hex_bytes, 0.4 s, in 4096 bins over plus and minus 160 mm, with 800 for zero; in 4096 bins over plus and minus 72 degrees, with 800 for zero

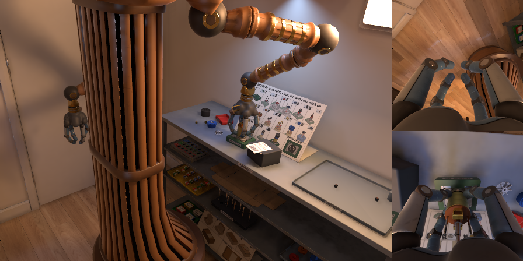R 279 727 1430, 0 100 0, 1 0 100, 43, tips 0 -32 177, 32 0 177, 0 31 177, -31 0 177. L -628 888 1548, 0 100 0, 63 0 77, 30, tips 0 25 179, 24 0 179, 0 -25 179, -25 0 179. Base. Camera 1589, 2 45 89, 100 -5 0

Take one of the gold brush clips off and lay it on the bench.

7FA8087FF800800800C928006E788D9997FE8F28009998F26727FE8E7800800800800800800D85800800800800800800800800800800800800800800800
